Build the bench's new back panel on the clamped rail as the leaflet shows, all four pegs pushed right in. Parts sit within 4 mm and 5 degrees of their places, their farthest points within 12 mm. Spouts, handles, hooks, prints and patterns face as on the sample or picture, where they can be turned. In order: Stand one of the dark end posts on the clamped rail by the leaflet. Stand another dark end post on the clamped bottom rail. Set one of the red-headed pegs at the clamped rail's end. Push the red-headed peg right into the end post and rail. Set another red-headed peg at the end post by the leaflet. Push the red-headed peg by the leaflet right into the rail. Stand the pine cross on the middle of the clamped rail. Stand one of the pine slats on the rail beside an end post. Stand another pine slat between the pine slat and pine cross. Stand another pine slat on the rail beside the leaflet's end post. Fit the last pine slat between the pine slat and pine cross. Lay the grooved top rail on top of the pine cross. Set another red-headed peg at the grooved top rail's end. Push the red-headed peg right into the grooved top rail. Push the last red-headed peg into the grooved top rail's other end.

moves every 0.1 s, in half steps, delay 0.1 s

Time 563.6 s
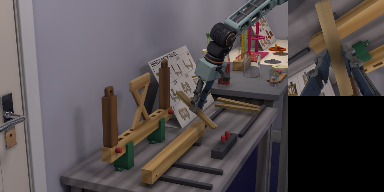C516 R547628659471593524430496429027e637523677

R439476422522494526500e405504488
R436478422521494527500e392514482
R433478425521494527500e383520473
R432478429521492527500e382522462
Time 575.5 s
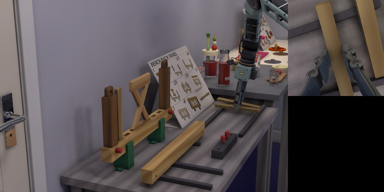C516 R603655751485598510550499587027e604533675

R494468489493506502500
R489464479486508503500
R485466467480512506500
R480470457476516508500
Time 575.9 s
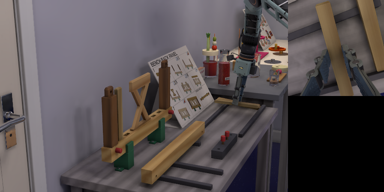C516 R601648748483598505553505585027e604530673

R477476451472516510500
R474480449469518510500
R475480447466518510500
R474480446468518511500
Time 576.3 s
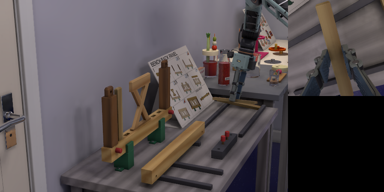C516 R597643738476596488562524574027e604528673

R474482446468520511500
R472482447469518510500
R471482446469518510500
R469482442469520510500
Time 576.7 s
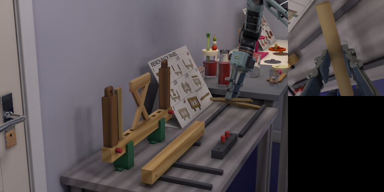C516 R591638726466589470569545557027e606529674

R466482436469520510500
R461482434471522511500
R458484431472522510500
R455486425472522510500
